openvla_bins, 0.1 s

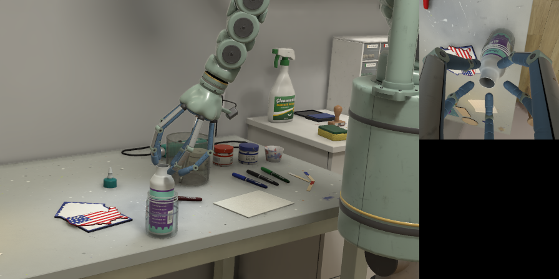R -92 55 1519, -48 85 23, -32 7 -94, 54, tips 0 -33 191, 31 -10 191, 19 26 191, -20 27 191, -32 -10 191. Camera 602, 5 -97 -25

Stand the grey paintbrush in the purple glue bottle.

130 117 137 123 136 130 75 128 128 128 128 128 128 128 128 128 128 128 128 128 128 128
